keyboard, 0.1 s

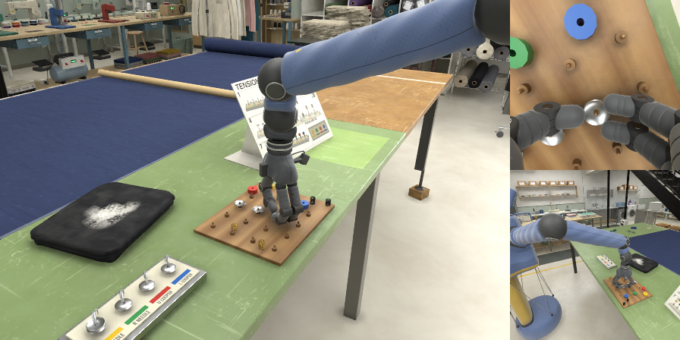R 58 552 893, 0 100 0, 45 0 -90, 17, tips 0 -22 158, 15 18 160, -15 17 160. Base. Camera 1422, 0 43 90, 100 0 0

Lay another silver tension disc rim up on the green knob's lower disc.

> x15
